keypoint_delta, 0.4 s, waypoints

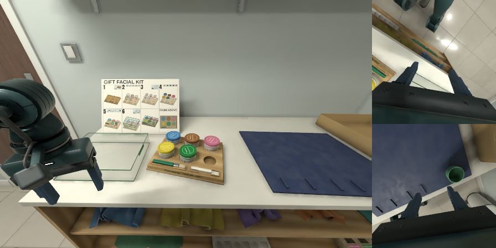R 620 291 276, -1 100 0, 96 1 -28, 64. L -246 275 181, -1 100 0, -93 -1 -37, 77. Base. Camera 399, 0 49 87, 100 0 0

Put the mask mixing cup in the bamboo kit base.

R566513496506501511499500491 L500500500 B500500500
